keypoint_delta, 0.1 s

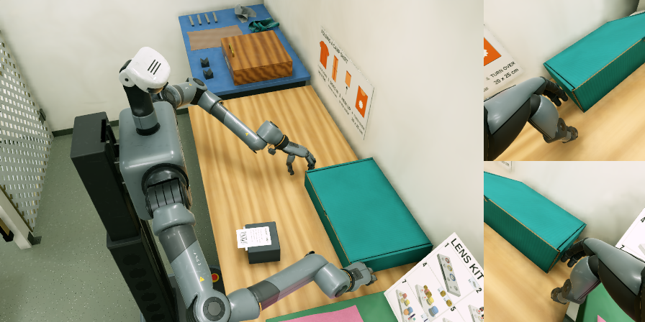R 279 1163 655, 3 97 23, 90 -13 41, 58, tips 16 10 124, 27 84 125, 6 84 125, -16 84 121. L 171 1161 1149, 13 97 -20, -99 13 -1, 57, tips 17 -10 124, 27 -84 125, 6 -84 125, -16 -84 121. Base. Camera 1214, -4 69 72, 100 6 0

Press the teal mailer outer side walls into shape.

R500500501496501498504500502t500500500i500499500r500500500 L500500498496501501505499501t500500500i500500500m500500500r500501500
